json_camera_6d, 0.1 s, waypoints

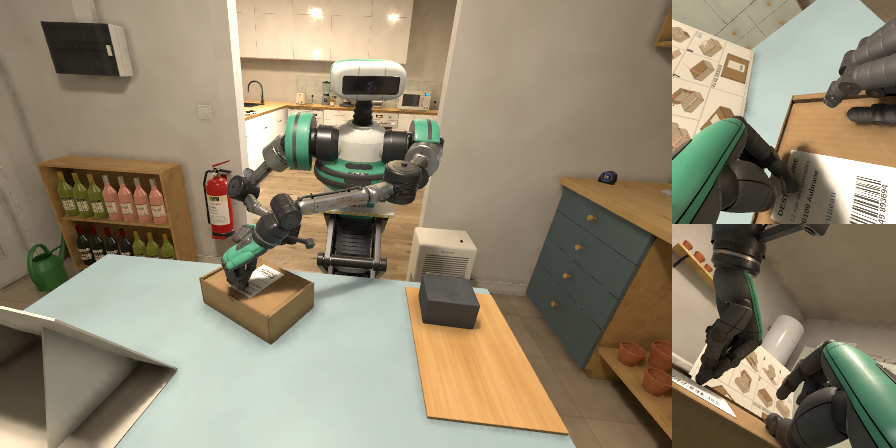R -254 88 811, -53 67 -52, -19 -69 -70, 7, tips 15 31 124, 16 63 125, 7 43 74, -10 40 66, -21 39 59. L -221 144 735, -5 91 42, 99 -2 14, 0, tips 9 -52 121, 19 -41 122, 6 -46 63, -10 -43 55, -22 -42 50. Base. Camera 1341, 4 -90 -43
{"right": {"position": [-0.254, 0.088, 0.811], "rotation": [0.825, 0.270, -0.496, -0.192, -0.693, -0.695], "gripper": 0.007, "thumb": [0.015, 0.031, 0.124], "index": [0.016, 0.063, 0.125], "middle": [0.007, 0.043, 0.074], "ring": [-0.010, 0.040, 0.066], "little": [-0.021, 0.039, 0.059]}, "left": {"position": [-0.221, 0.144, 0.735], "rotation": [-0.137, -0.424, 0.895, 0.990, -0.017, 0.143], "gripper": 0.000, "thumb": [0.009, -0.052, 0.121], "index": [0.019, -0.041, 0.122], "middle": [0.006, -0.046, 0.063], "ring": [-0.010, -0.043, 0.055], "little": [-0.022, -0.042, 0.050]}, "base": [0.000, 0.000, 0.000]}

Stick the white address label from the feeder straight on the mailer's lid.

{"right": {"position": [-0.256, 0.088, 0.809], "rotation": [0.823, 0.266, -0.502, -0.195, -0.698, -0.689], "gripper": 0.024, "thumb": [0.015, 0.013, 0.125], "index": [0.015, 0.068, 0.125], "middle": [0.006, 0.043, 0.074], "ring": [-0.010, 0.040, 0.066], "little": [-0.021, 0.039, 0.058]}, "left": {"position": [-0.219, 0.143, 0.733], "rotation": [-0.138, -0.428, 0.893, 0.989, -0.014, 0.146], "gripper": 0.000, "thumb": [0.017, -0.062, 0.117], "index": [0.020, -0.034, 0.118], "middle": [0.006, -0.045, 0.063], "ring": [-0.010, -0.043, 0.056], "little": [-0.022, -0.042, 0.051]}, "base": [0.000, 0.001, 0.000]}
